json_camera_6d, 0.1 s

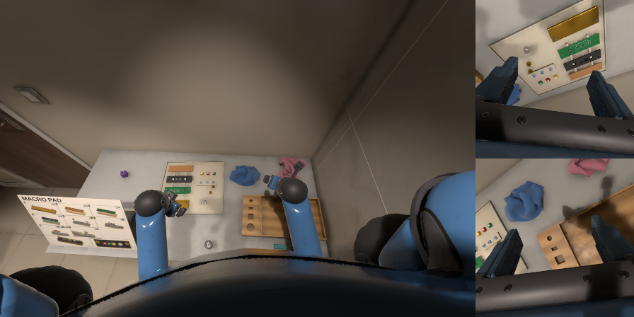R 163 103 739, 2 4 100, 92 39 -3, 94. L -259 182 717, -6 25 97, -84 -54 9, 94. Base. Camera 948, 0 -54 -84
{"right": {"position": [0.163, 0.103, 0.739], "rotation": [0.389, -0.921, 0.034, 0.921, 0.388, -0.032], "gripper": 0.094}, "left": {"position": [-0.259, 0.182, 0.717], "rotation": [-0.541, 0.804, -0.246, -0.839, -0.538, 0.085], "gripper": 0.094}, "base": [0.000, 0.000, 0.000]}

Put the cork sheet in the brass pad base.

{"right": {"position": [0.163, 0.103, 0.738], "rotation": [0.389, -0.921, 0.033, 0.921, 0.388, -0.031], "gripper": 0.094}, "left": {"position": [-0.259, 0.182, 0.717], "rotation": [-0.541, 0.804, -0.246, -0.839, -0.538, 0.085], "gripper": 0.094}, "base": [0.005, -0.005, 0.003]}
